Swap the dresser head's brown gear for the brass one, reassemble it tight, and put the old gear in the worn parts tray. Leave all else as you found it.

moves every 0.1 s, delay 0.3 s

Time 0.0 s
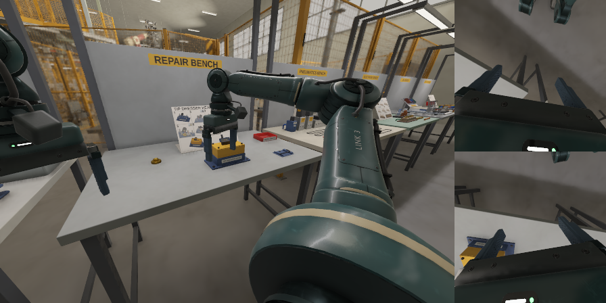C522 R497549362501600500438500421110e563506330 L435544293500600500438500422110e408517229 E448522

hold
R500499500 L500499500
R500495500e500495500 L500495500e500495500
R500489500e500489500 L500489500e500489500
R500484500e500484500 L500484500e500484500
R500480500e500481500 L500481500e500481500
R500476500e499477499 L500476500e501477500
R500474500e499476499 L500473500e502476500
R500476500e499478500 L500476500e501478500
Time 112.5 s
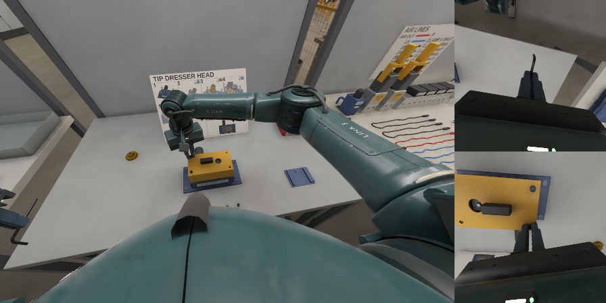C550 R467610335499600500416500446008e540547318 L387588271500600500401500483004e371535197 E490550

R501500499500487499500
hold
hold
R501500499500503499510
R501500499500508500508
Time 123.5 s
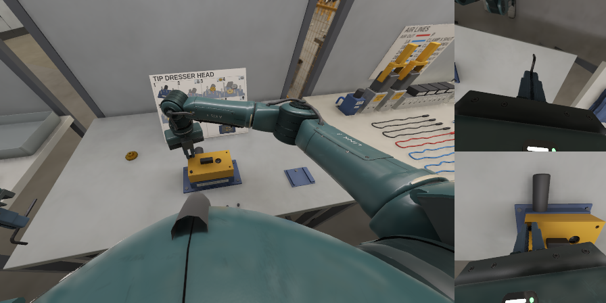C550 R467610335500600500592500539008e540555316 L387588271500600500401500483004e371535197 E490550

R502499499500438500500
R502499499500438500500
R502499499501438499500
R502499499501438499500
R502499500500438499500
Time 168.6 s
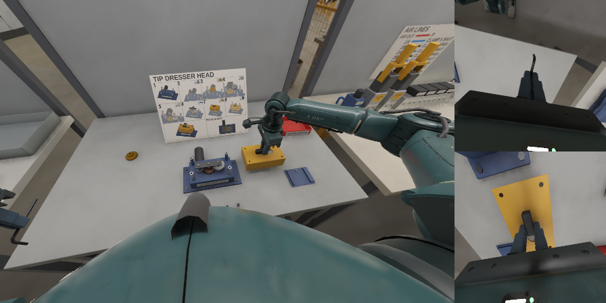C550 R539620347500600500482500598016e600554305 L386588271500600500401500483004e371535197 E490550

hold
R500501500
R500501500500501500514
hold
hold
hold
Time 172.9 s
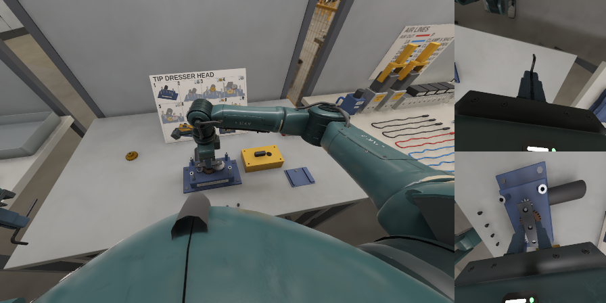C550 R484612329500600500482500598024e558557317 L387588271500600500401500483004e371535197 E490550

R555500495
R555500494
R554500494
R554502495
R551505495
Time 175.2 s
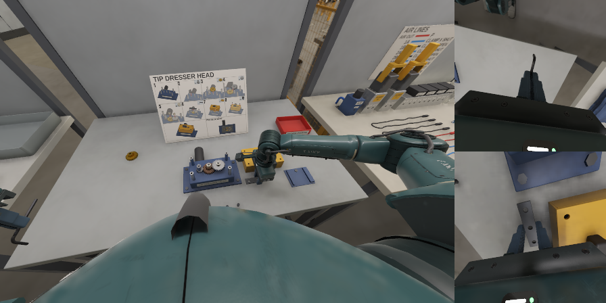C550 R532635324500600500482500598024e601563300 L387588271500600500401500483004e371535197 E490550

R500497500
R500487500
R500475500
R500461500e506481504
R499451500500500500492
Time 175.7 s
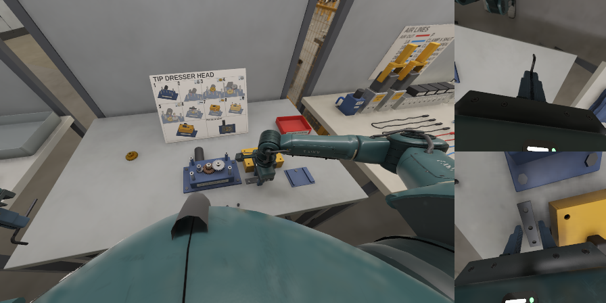C550 R532635324500600500482500598034e601563300 L387588271500600500401500483004e371535197 E490550

R495451501
R487459501
R471475502
R456488504
R448497505
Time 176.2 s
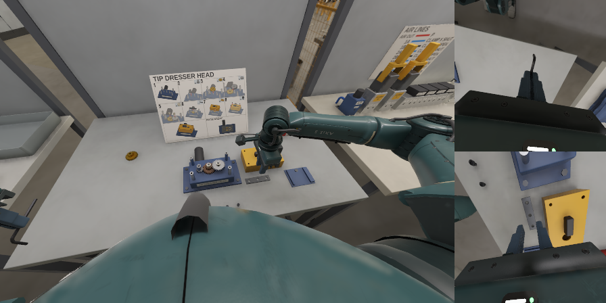C550 R531613324500600500482500598026e603554302 L386588271500600500401500483004e371535197 E490550

R445499506
R445500505
R445500505
R445500505
R449500505
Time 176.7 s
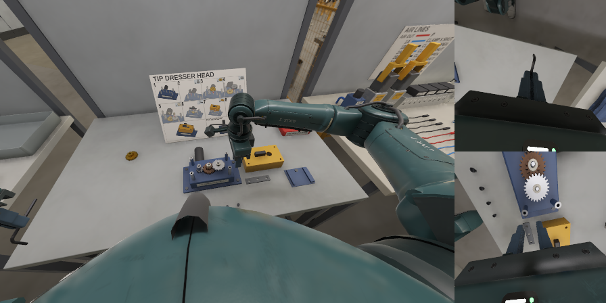C550 R507608327500600500482500598026e583555313 L387588271500600500401500483004e371535197 E490550

R468500504
R488500502
hold
hold
R501510500
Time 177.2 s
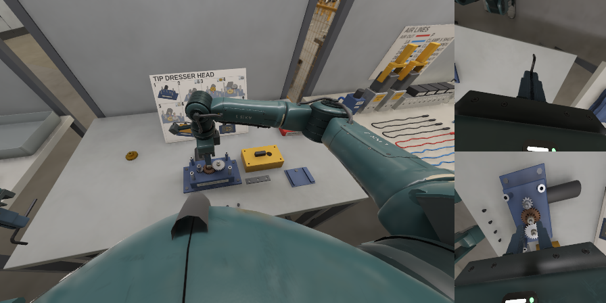C550 R484608329500600500482500598026e558555318 L387588271500600500401500483004e371535197 E490550

R500520500
R500523500
R500518500
R500511500
hold
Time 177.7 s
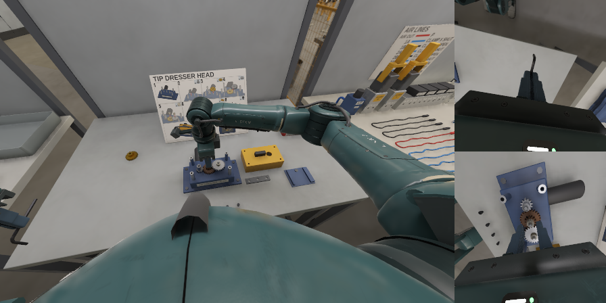C550 R484612329500600500482500598026e558557318 L387588271500600500401500483004e371535197 E490550

hold
R500499500500500500474
hold
hold
hold
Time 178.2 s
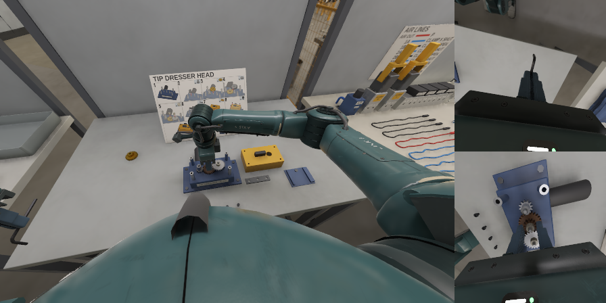C550 R484617329500600500482500598026e558559317 L387588271500600500401500483004e371535197 E490550

hold
hold
R500491500
R500482500
R500477500
R499479496
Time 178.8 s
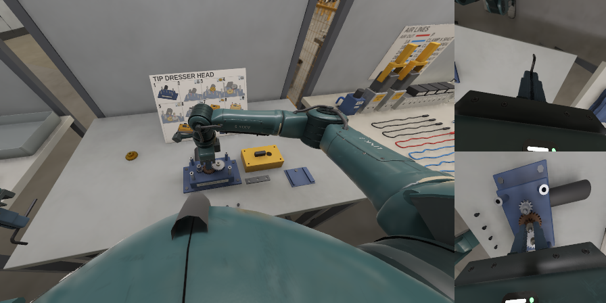C550 R484617329500600500482500598015e558559317 L387588271500600500401500483004e371535197 E490550

R493485480
R486492461
R482497449
R481500447
R481501447
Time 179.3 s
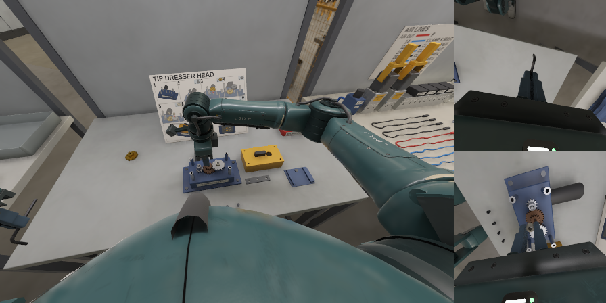C550 R482607323500600500482500598015e557555318 L386588271500600500401500483004e370535197 E490550

R482503449
R485512460
R490524473
R495535487
R498542496
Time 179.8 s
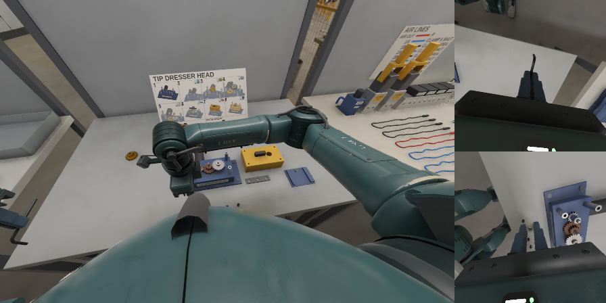C550 R473607299500600500482500598015e546558316 L387588271500600500401500483004e371535197 E490550

R499546500
R500545500500500501500
R500533500
R500520501
R500509501
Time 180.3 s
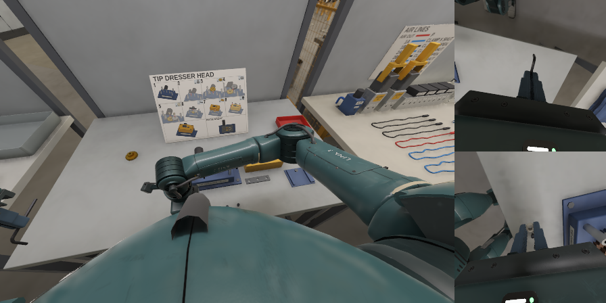C550 R470628291500600500482500598015e542567312 L387588271500600500401500483004e371535197 E490550

hold
hold
R500501500
R500500500500500500511
hold
hold
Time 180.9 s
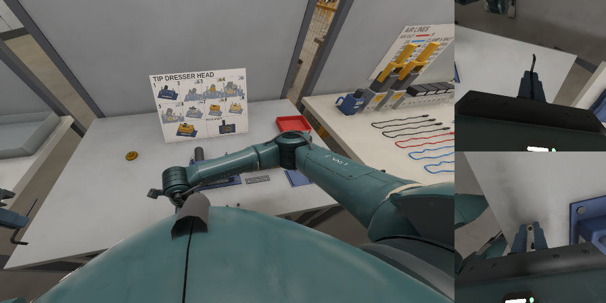C550 R470635292499600500482500598015e543571310 L386588271500600500401500483004e371535197 E490550

hold
R500497500
R500487500
R500475500
R501462500
R501454501500500500535
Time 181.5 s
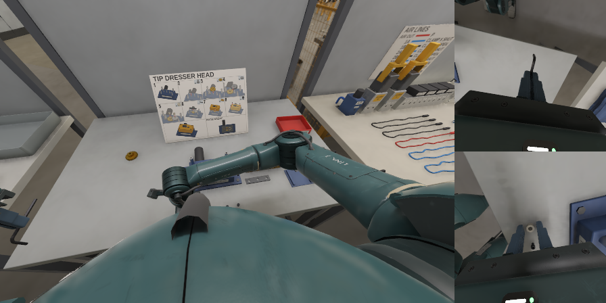C550 R470635291499600500482500598026e543571310 L387588271500600500401500483004e371535197 E490550

R503454504
R506460510
R513474522
R519488534
R524496542
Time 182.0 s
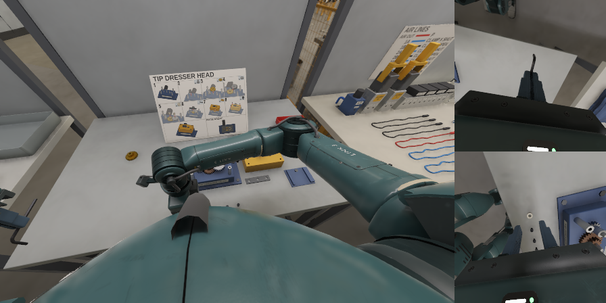C550 R470617292499600500482499598036e543563314 L387588271500600500401500483004e371535197 E490550

R526499544
R526500545
R526500545
R526500545
R524501542
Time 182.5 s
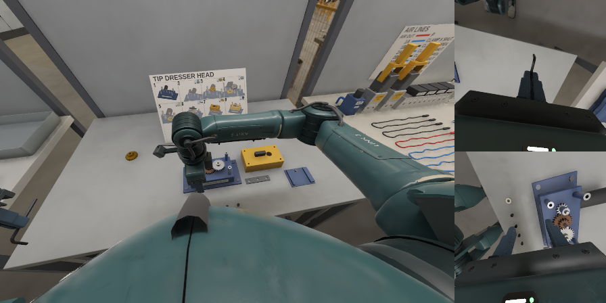C550 R479608307499600500482500598061e556556318 L387588271500600500401500483004e371535197 E490550

R515500527
R506500510
hold
hold
R499500499
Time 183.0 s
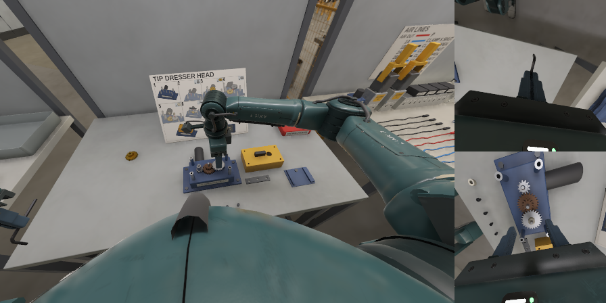C550 R493608330499600500482500598061e567554318 L386588271500600500401500483004e370535197 E490550

hold
R499507500
R500519500
R500527500
R500527500
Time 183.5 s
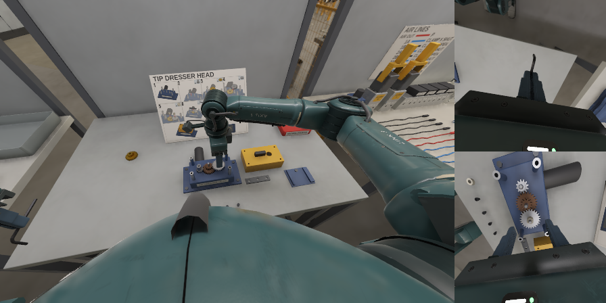C550 R493608331499600500482500598061e567553318 L386588271500600500401500483004e371535197 E490550

R500519500
R500509499
hold
R500500500
R500500500500500500460
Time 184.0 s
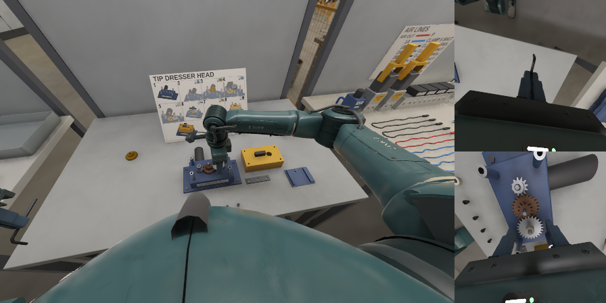C550 R493619331499600500482500598061e567559316 L387588271500600500401500483004e371535197 E490550

R500500500500500499460
R500500500500500499460
R500500500500500500490
R500500500500500501490
R500500500500500500490
hold
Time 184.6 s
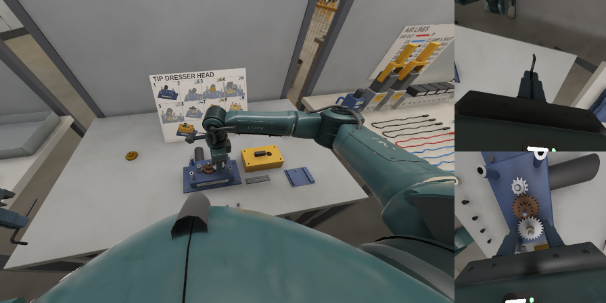C550 R493620331500600500482500598051e566559316 L387588271500600500401500483004e371535197 E490550

hold
hold
hold
R500488500
R500476500
R500470500
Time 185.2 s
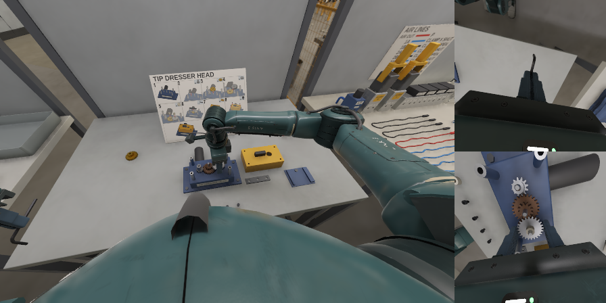C550 R493620331500600500482500598051e566559316 L387588271500600500401500483004e371535197 E490550

R503472498
R517480487e519496498
R533490474
R543497466
R545500464
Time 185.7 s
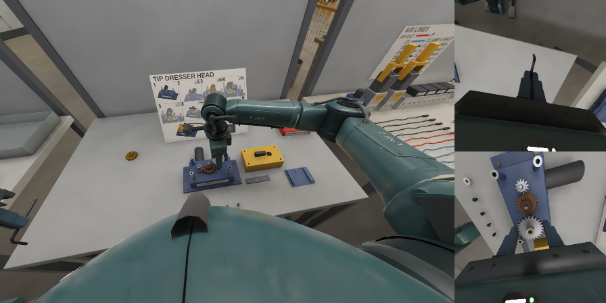C550 R493609330500600500482500598051e567554318 L387588271500600500401500483004e371535197 E490550

R545501464
R544503465
R535513472
R524524481
R512536490
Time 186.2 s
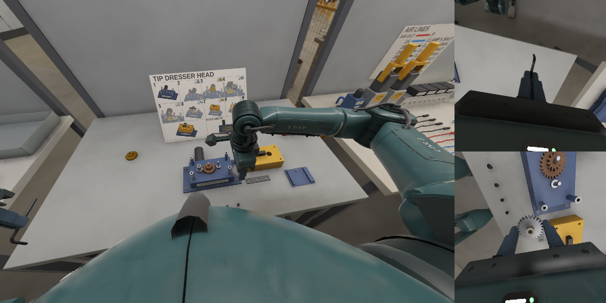C550 R511606316499600501482499598051e589554311 L386588271500600500401500483004e371535197 E490550

R504543497
R500546500
R499544500
R500533500
R500520500
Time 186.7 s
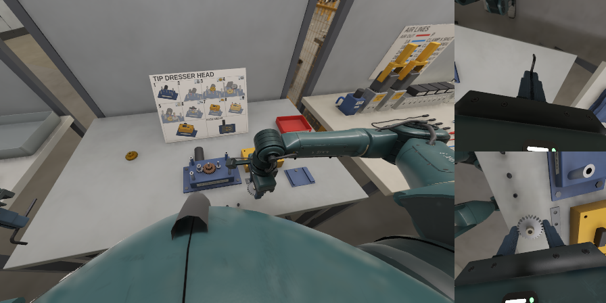C550 R525620305500600500482500598051e599560303 L386588271500600500401500483004e371535197 E490550

R500508500
hold
hold
R500501500
R500501500500500500511
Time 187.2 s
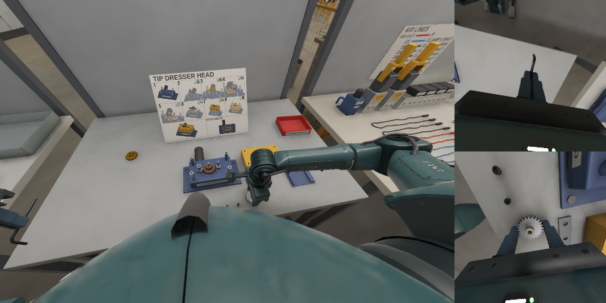C550 R525635306500600500482500598051e598566301 L387588271500600500401500483004e371535197 E490550

hold
hold
hold
R500497499
R500487499
R500475500
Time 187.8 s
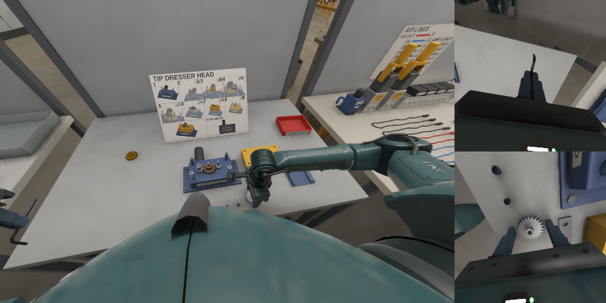C550 R525635305500600500482500598062e598566301 L387588271500600500401500483004e371535197 E490550

R500461501
R500452500500500500476e503477508
R496452503
R489460506
R475475514
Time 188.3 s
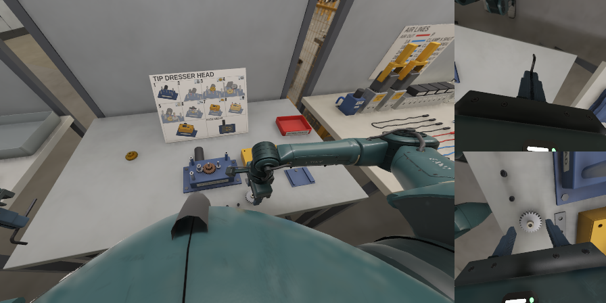C550 R524625305500600500482500598062e599562302 L387588271500600500401500483004e371535197 E490550

R464488521
R457496525
R454499526
R453500527
R453500527
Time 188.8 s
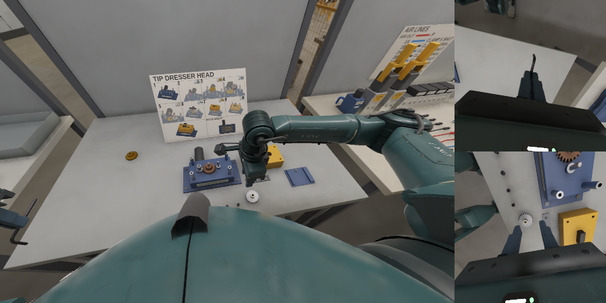C550 R515608311500600500482500598038e590555310 L386588271500600500401500483004e371535197 E490550

R454500527
R457500525
R473500516
R490501506
hold
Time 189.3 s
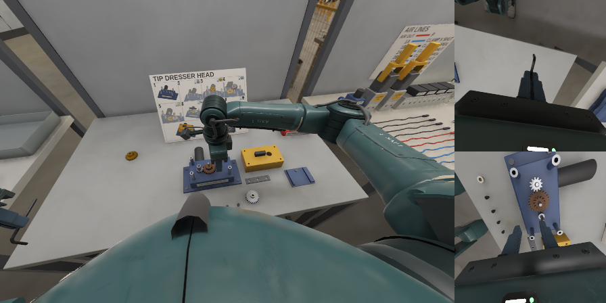C550 R491608325501600499482501598038e565555318 L387588271500600500401500483004e371535197 E490550

hold
hold
R500500501
R500507501500506501500
R500519501500518501500
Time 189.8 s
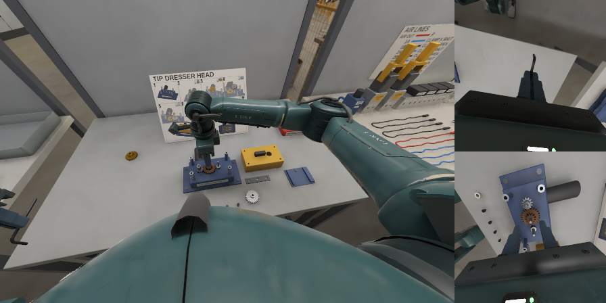C550 R484608329500600500482500598038e558555318 L386588271500600500401500483004e370535197 E490550

R500528500500522500500
R500527500500515500500
R500520500500507500500
R500510500
R500502499500500500463
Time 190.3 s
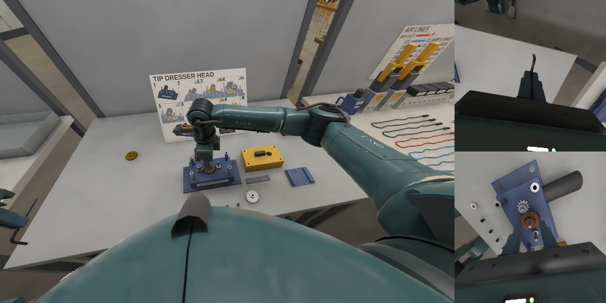C550 R484613329500600500498500600038e558559317 L386588271500600500401500483004e371535197 E490550

hold
R500499500500500500500
hold
hold
hold
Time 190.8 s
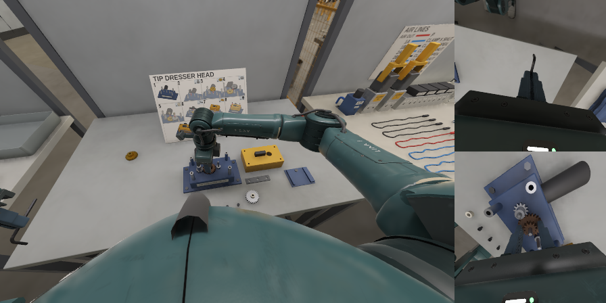C550 R484620329500600500508500600031e558561316 L387588271500600500401500483004e371535197 E490550

hold
R500500500
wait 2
R500490500
R500480500
R500475500
R500476500
R500475500
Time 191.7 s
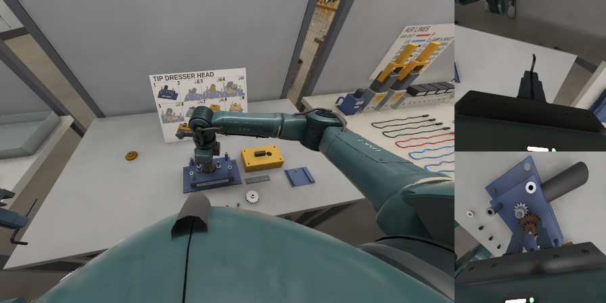C550 R484617329500600500508500600026e558561316 L387588271500600500401500483004e371535197 E490550

R500477500
R500485500
hold
hold
hold
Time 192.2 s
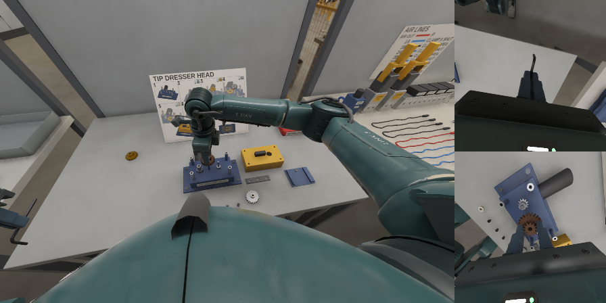C550 R484605329500600500508500600026e558555318 L387588271500600500401500483004e371535197 E490550

B501501504
B504504517
B508507535
B512510551
B515513561
B516514565
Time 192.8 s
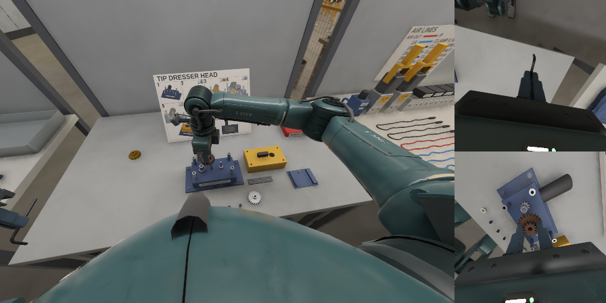C550 R484605329500600500508500600026e558554318 L386588271500600500401500483004e370535197 E490550

B515514564
B513512557
B510509544
B506505527
hold
